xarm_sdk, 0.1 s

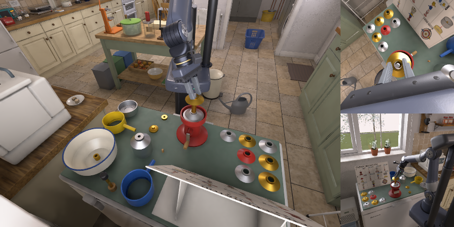R 484 76 266, 25 35 -90, 82 -57 0, 29. Base. Camera 991 58 645, -71 -12 -69, -12 99 -5
arm.set_servo_cartesian([484.1, 76.3, 266.3, 179.9, -25.6, 55.2])
arm.set_gripper_position(226)
base.move(0.0, 0.0, 0.0)

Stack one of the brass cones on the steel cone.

arm.set_servo_cartesian([484.0, 76.9, 253.5, 179.9, -25.6, 55.2])
arm.set_gripper_position(0)
